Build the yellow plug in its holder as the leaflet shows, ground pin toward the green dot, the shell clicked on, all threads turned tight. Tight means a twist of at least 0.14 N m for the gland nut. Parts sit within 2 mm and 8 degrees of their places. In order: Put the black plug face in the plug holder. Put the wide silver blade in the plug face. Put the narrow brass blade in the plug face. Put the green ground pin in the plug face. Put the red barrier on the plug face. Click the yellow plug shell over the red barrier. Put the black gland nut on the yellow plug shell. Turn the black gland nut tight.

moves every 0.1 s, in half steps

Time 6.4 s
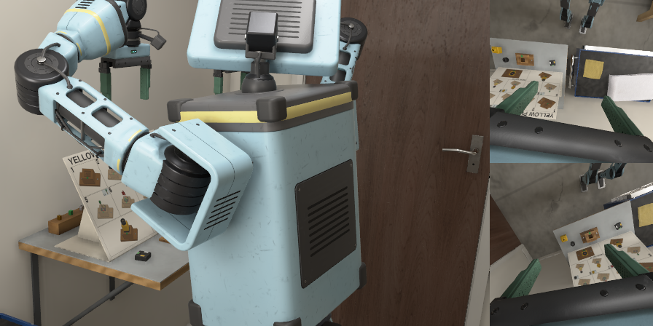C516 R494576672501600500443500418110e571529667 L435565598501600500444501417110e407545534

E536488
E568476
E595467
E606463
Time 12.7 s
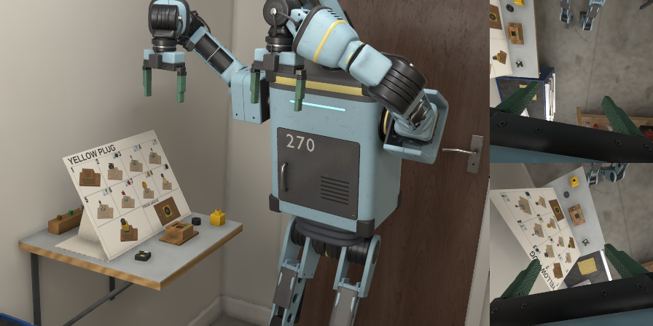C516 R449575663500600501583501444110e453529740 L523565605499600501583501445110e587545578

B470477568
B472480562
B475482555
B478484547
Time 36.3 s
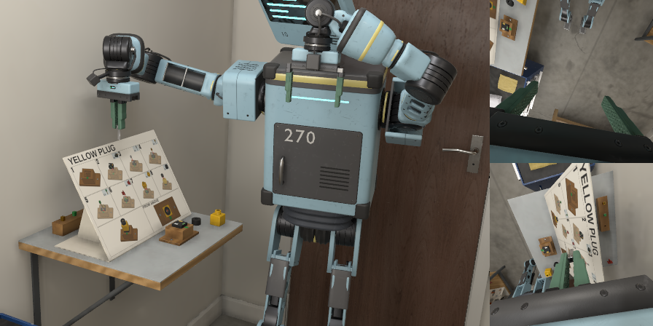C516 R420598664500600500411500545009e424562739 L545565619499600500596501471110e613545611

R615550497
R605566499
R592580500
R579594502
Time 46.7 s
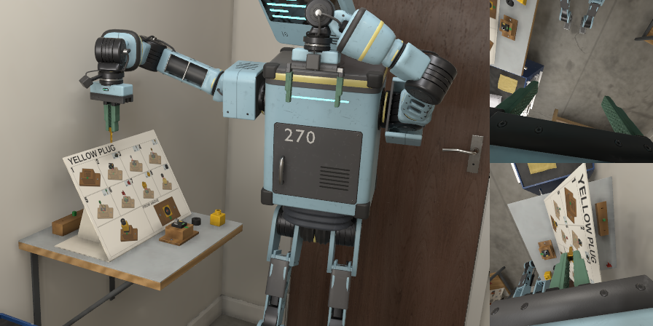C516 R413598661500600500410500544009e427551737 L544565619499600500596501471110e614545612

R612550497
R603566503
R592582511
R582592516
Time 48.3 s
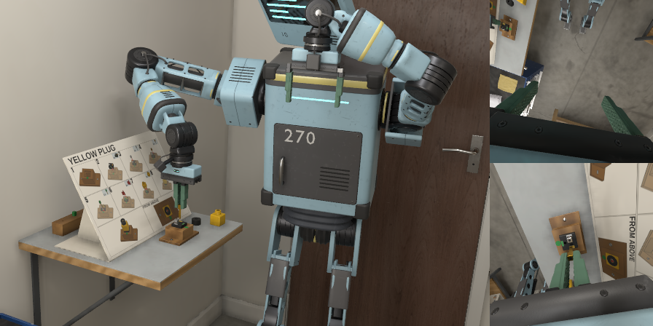C516 R462656670501600500411501545009e423561724 L545565619499600500596501471110e613545611

hold
R500508500
R499516499
R497516500
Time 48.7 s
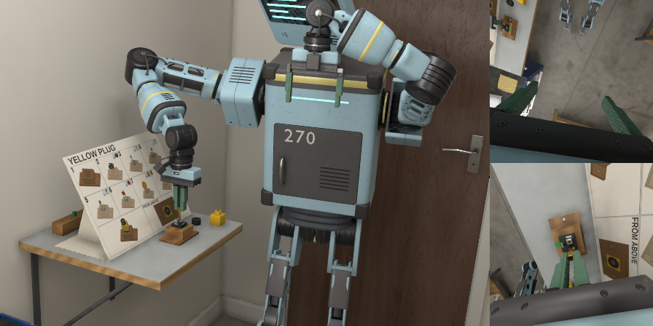C516 R462658670502600500411501545009e423561723 L545565619499600500596501471110e613545611

R499516501
R500520500
R500524500
R500524500500498500500
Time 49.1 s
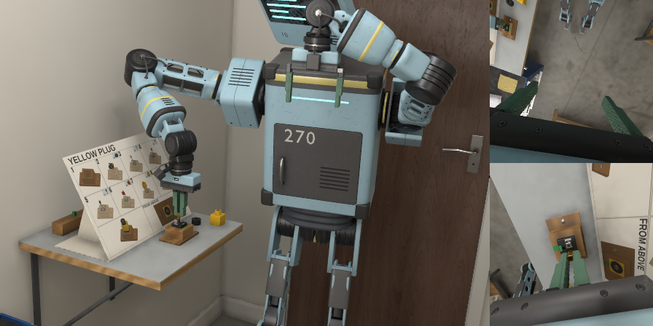C516 R462662670502600500411501545009e423562720 L545565619499600500596501471110e613545611

R500524500
R499520499
R499514499
hold
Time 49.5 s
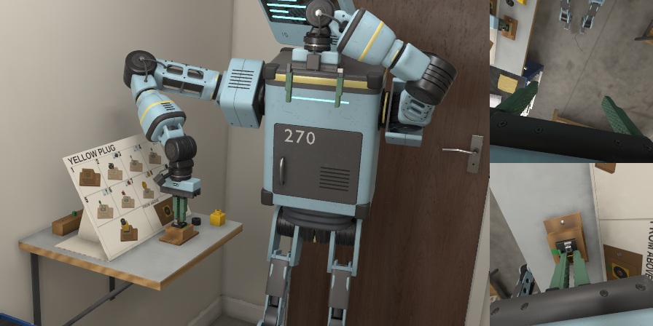C516 R462666670502600500410501544009e423563717 L545565619499600500596501471110e613545611

hold
hold
R500500500
hold
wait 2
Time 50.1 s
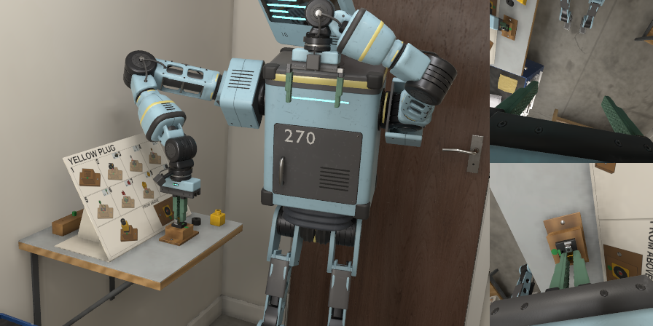C516 R462666670502600500410501544009e423563717 L545565619499600500596501471110e613546611

R499500499500500500512
hold
hold
hold
hold
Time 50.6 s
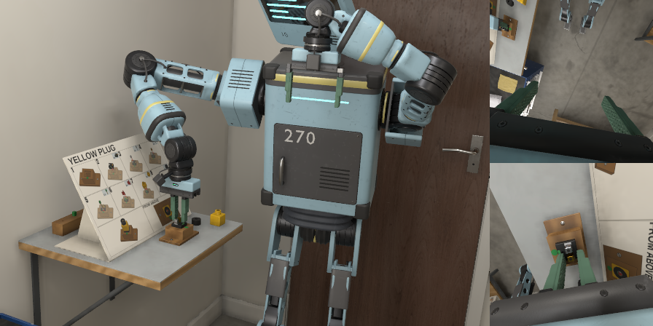C516 R461666669502600500410501544021e423563717 L545565618499600500596501471110e613545611

R501488501
R500470500
R493444499500498500500
R484420496500494500500
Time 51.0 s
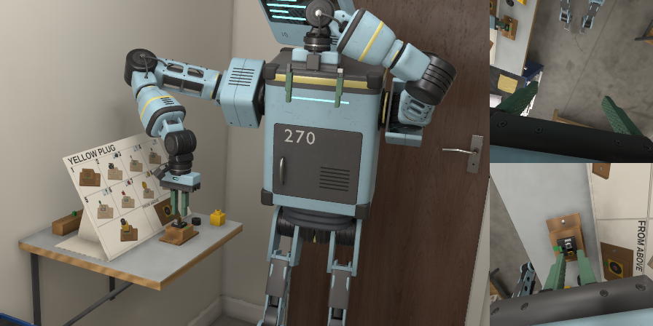C516 R461659669502600500410501544021e423562723 L545565618499600500596501471110e613546611

R470404491501490499500e498514574
R455396486501484499500
R445394482501482499500
R442392482501482499500
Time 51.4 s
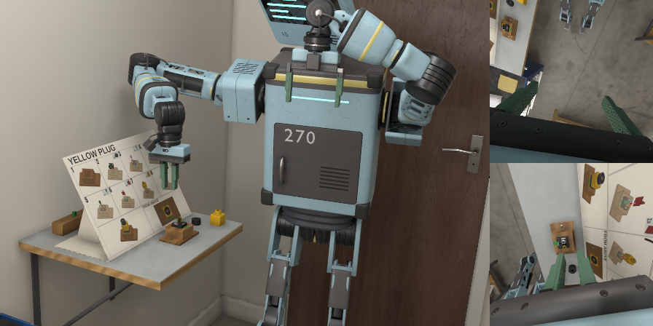C516 R452637666502600500406502535021e423565737 L544565619499600500596501471110e613545611

R440392484500480500500
R438394487500480500500
R428400491501482501500
R417408497501480501500
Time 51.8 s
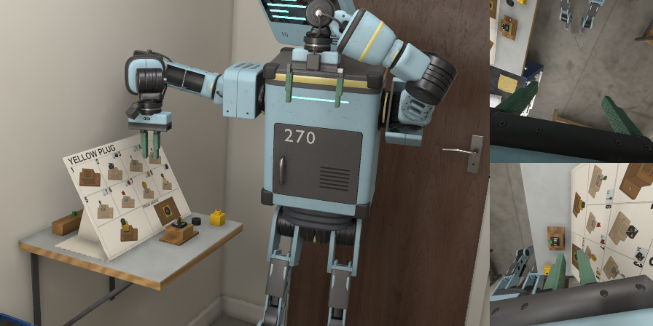C516 R440617663502600500403502523021e424562739 L545565618499600500596501471110e613545611

R405422506500480500500
R397436511500482500500
R389456520499482501500e499508501
R383472526500484503500
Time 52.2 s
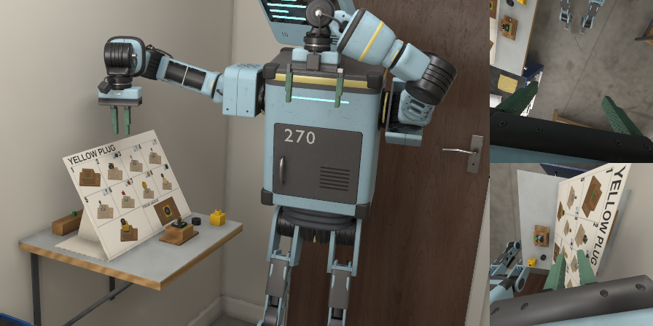C516 R416600665502600500400502507021e425560741 L545565618499600500596501471110e613545611

R387490530500486503500
R393496530499488504500
R411502528500490503500
R434502522500492503500
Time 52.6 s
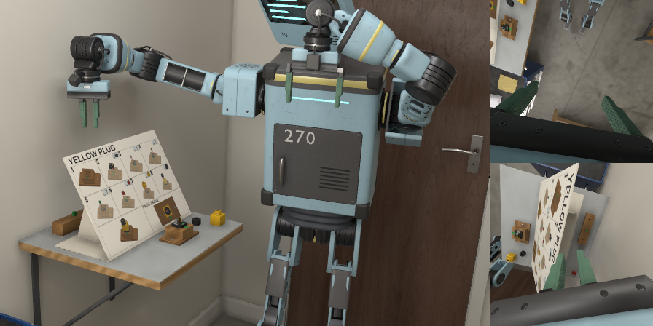C516 R394599671501600499400501497021e425561740 L545565619499600500596501471110e613546611

R462502510
R486502503
R497502500501500501500
hold
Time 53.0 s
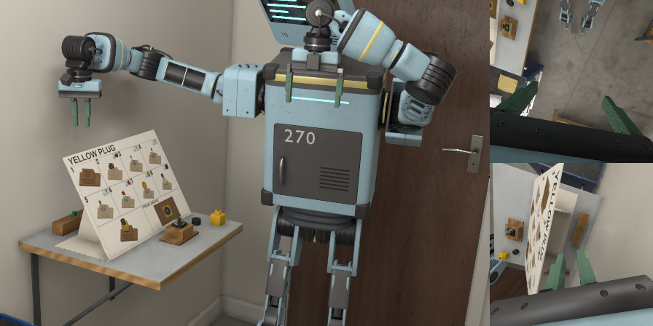C516 R389599673500600499400500495021e425560740 L545565618499600500596501471110e613546611

hold
R500500500
Re503488500
Re510468504
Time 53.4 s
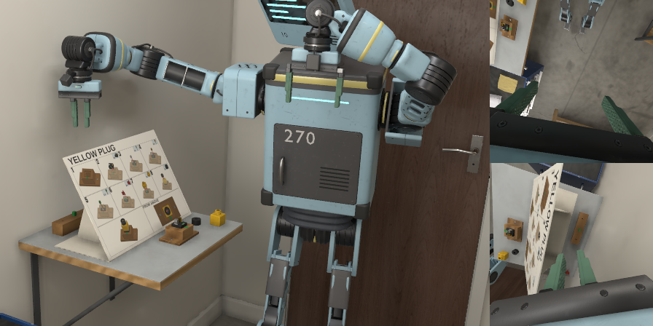C516 R389599673500600500400500495021e425559740 L544565618499600500596501471110e613546611

Re514452500
Re518444498
Re521444495
R499496499e523444491
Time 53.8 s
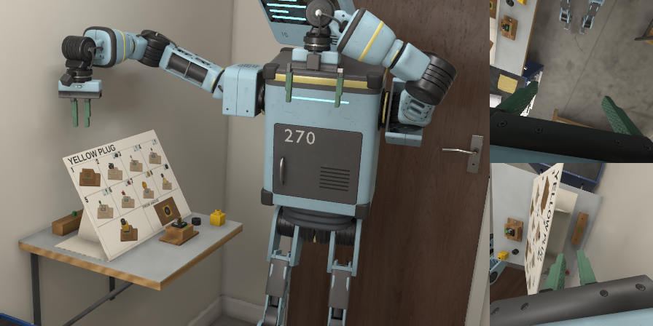C516 R389599673500600500400500495021e429548739 L545565619499600500596501471110e613545611

Re524446487
Re525446483
R499498501e528446480
R499498501e527452478
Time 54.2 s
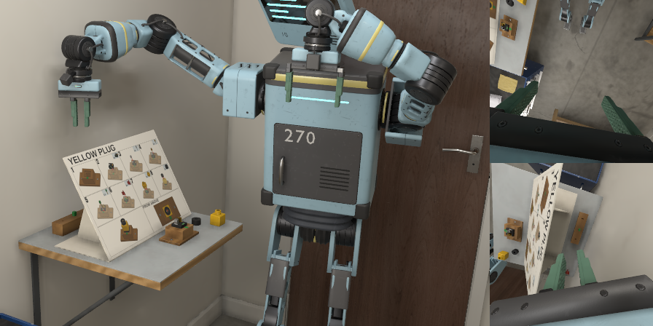C516 R389599673500600500400500495021e434536735 L545565619499600500596501471110e613545611

Re517472486
R500498500499502501500
hold
hold
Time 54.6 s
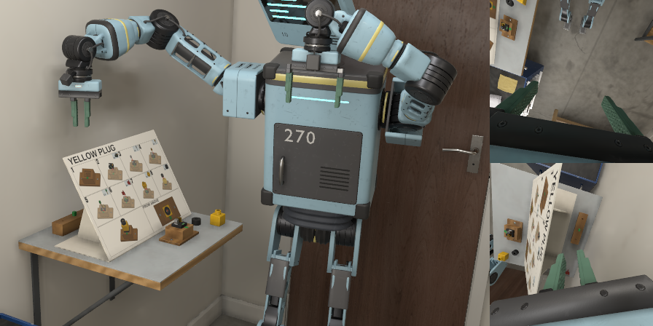C516 R389599673500600500400500496021e436532733 L545565619499600500596501471110e613545611

hold
R499514501500498500505
R494534503
R492558506501498499500
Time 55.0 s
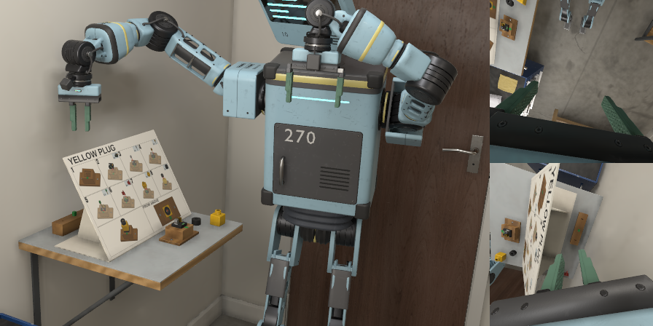C516 R388602673500600500400500495026e435534734 L545565618499600500596501471110e613545611

R489576506500496500500
R486592509500496500500
R485602510500496500500
R485610510500492500500
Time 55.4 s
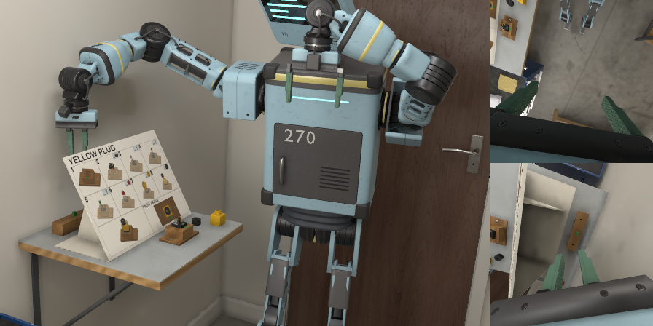C516 R385624675500600500400500491026e430542733 L545565619499600500596501471110e613545611

R486612509500490500500
R487610507499482501500
R490608504499470501500
R494600500499452501500
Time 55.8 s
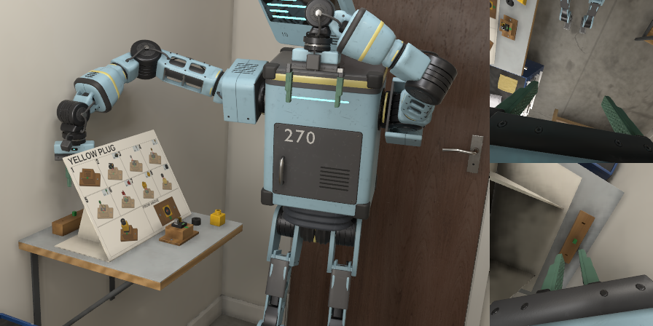C516 R383648677500600500404500473026e425556732 L545565619499600500596501471110e613545611

R494590497500436500500e484560487 Le500498500
R497568497499432501500e490544487
R500548500499440501500
R501524499499464501500
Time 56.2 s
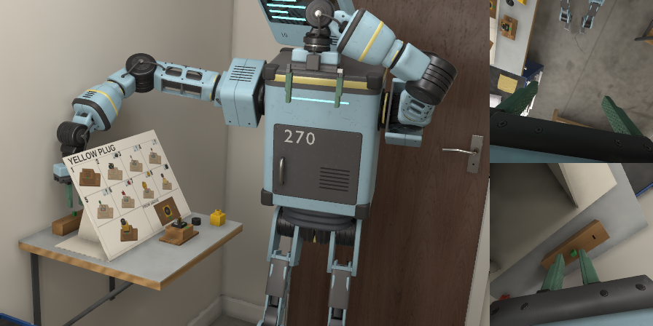C516 R382662677500600500425500434026e422566730 L545565618499600500596501471110e613545611

R500506500500486500500
hold
hold
R500510500500480500495
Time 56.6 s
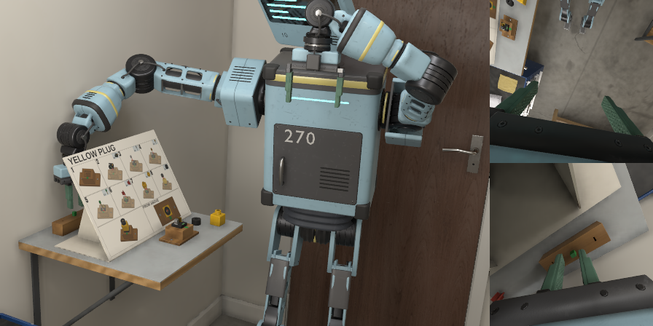C516 R382662677500600500428500430026e422567730 L545565618499600500596501471110e614545611

R497518500500460500500
R497524503500456500500
R499524501499460501500
R501522501499474501500
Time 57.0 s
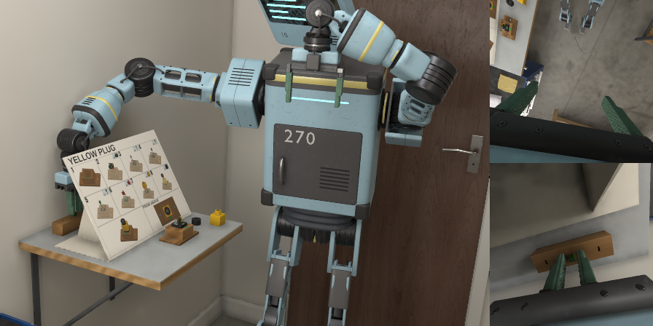C516 R382667677500600500453500412021e422570729 L545565618499600500596501471110e614545611

R500516500500488500500
R500510500
hold
hold
hold
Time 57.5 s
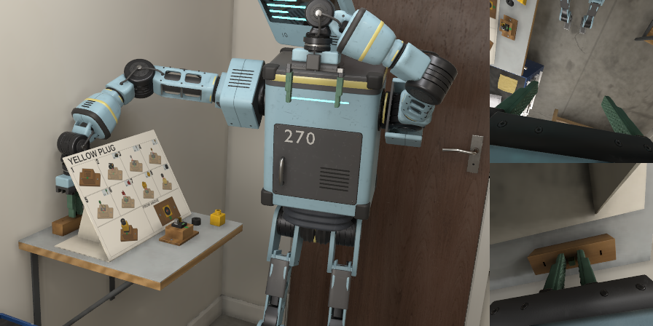C516 R382669677500600500456500410021e422570728 L545565618499600500596501471110e614545611

R500500500500500500479
hold
hold
hold
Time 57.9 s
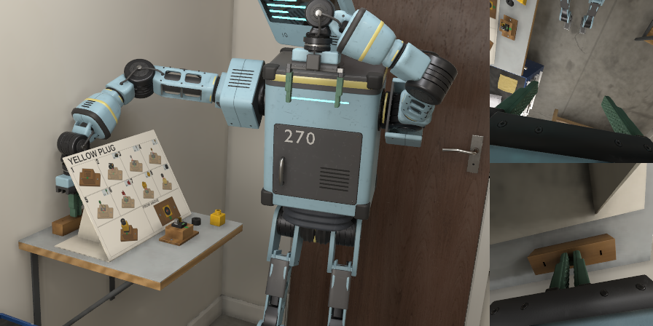C516 R382669677500600500456500410009e422570728 L545565618499600500596501471110e614545611

R500494500500502500500
R500482500501504501500
R500468500501518501500
R500454497500540500500
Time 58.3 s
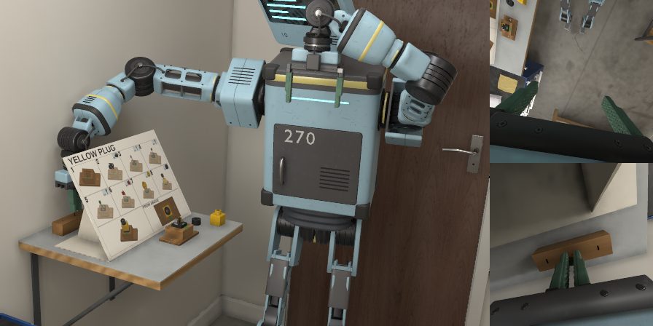C516 R382665677499600500450500413009e422569729 L545565618499600500596501471110e614545611

R500448497500562500500
R499452496500578500500
R498444493500586500500
R498422490500584500500
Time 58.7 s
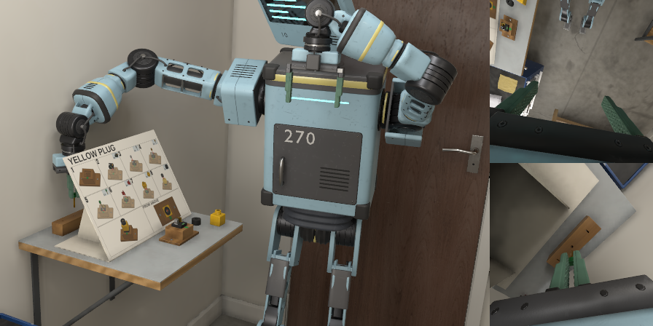C516 R382652676499600500409499459009e423563731 L544565618499600500596501471110e614545611

R497400483500570500500
R497388480501550499500
R498384482501530499500
R500382489499514499500
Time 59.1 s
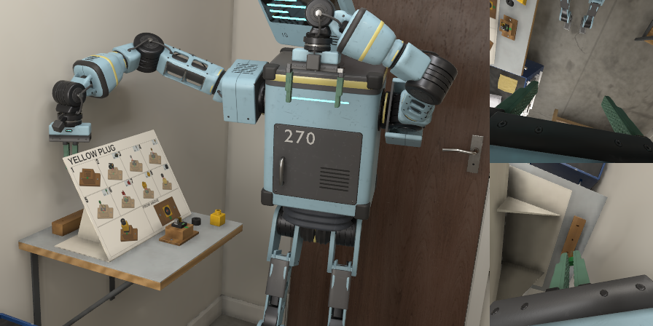C516 R381631672499600500401499489009e427550730 L545565618499600500596501471110e614545611

R501382493499506499500
R504382496500504500500
R523390494500498500500
R554406488501488499500
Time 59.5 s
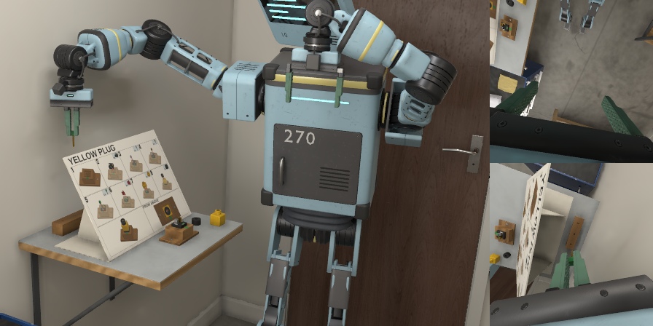C516 R383605670499600499400499492009e431540731 L544565619499600500596501471110e614545611

R583436483501478499500
R604468479501472499500
R614494480500468497500
R617506480500464497500
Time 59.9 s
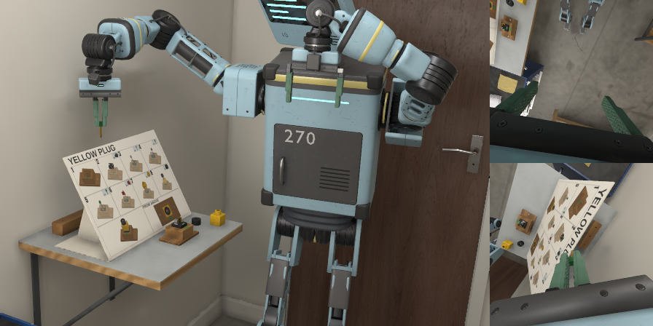C516 R407597666500600500405500469009e437532736 L545565618499600500596501471110e614545611

R617516483500462497500
R616528484499462496500
R610544487499462496500e501498501
R603560491500462497500
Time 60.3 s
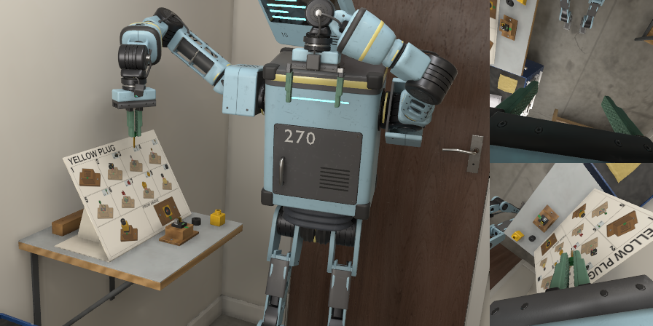C516 R431604663501600501417501444009e438531739 L545565619499600500596501471110e614545611

R595572494499464499500
R586584497499464499500
R578592500499466499500
R569598503499468499500
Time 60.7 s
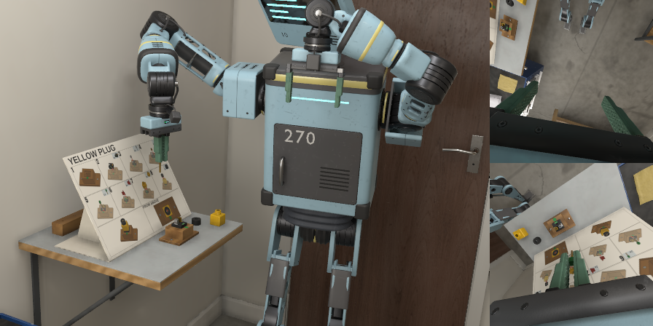C516 R449622664502600501434502425009e436533733 L545565619499600500596501471110e614545611

R565600505499468499500
R564602506499468501500
R555598506499472501500e490518421
R541594504499480499500e492522422
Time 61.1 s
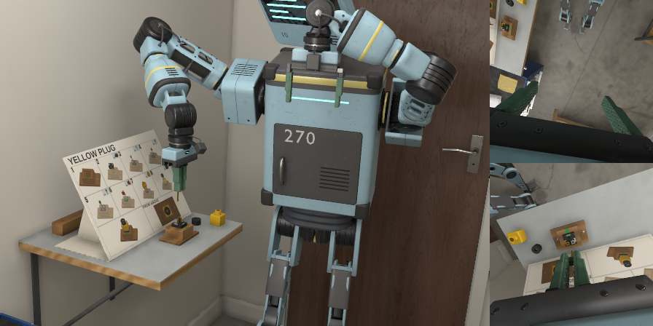C516 R462644665501600501452502412009e433537718 L545565619499600500596501471110e614545611

R524580501499488499500
R507560501
R500536500
R500516500
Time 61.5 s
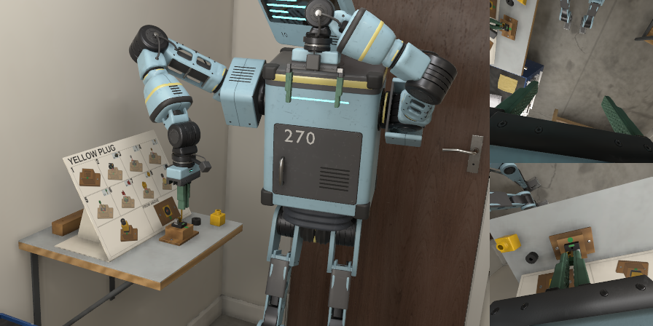C516 R465655666502600501455502411009e431543708 L544565618499600500596501471110e614545611

hold
hold
hold
R500508500
R501516501501498501500
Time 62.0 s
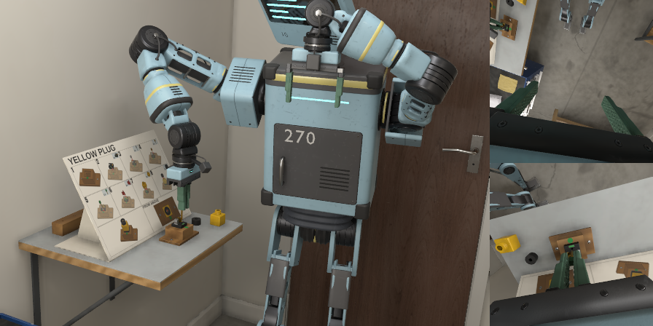C516 R465656665502600501455501410009e431543707 L545565619499600500596501471110e614545611

R501518501
R500516500
R500522500
R500528500
